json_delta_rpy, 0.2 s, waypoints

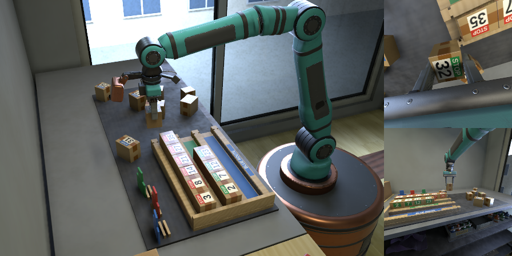R 756 188 152, 1 0 -100, -16 99 -1, 49. Camera 677 1324 852, -4 -83 -56, -100 5 0

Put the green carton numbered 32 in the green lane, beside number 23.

{"arm": {"position": {"x": -47.6, "y": 28.1, "z": 0.7}, "rotation": {"roll": 0.4, "pitch": 0.1, "yaw": -26.0}, "grip": 0.42}}
